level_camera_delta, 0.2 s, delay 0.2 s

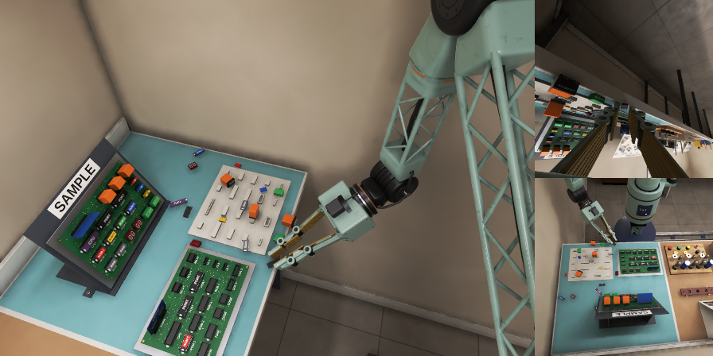R 29 881 466, -80 50 -35, 40 0 -92, 23. Camera 907, -1 77 64, 100 1 0

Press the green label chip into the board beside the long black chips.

R500500500500500499490
